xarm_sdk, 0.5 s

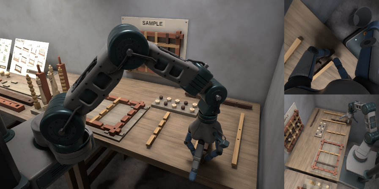R 319 -468 854, 0 0 -100, -11 99 0, 22, tips 0 -20 157, 124 0 138, 0 21 157, -124 0 138. Base. Camera -240 -612 1410, 71 51 -48, 56 -82 -3
arm.set_servo_cartesian([319.4, -468.3, 853.8, 179.9, 0.0, -173.5])
arm.set_gripper_position(117)
arm.move_thumb(0.0, -20.4, 157.1)
arm.move_index(123.9, 0.0, 138.2)
arm.move_middle(0.0, 20.7, 157.3)
arm.move_ring(-123.9, 0.0, 138.1)
base.move(0.0, 0.0, 0.0)

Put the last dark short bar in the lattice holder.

arm.set_servo_cartesian([319.7, -467.0, 830.5, 179.9, 0.0, -173.5])
arm.set_gripper_position(119)
arm.move_thumb(0.0, -19.7, 157.0)
arm.move_index(123.4, 0.0, 138.4)
arm.move_middle(0.0, 20.6, 157.2)
arm.move_ring(-123.2, 0.0, 138.7)
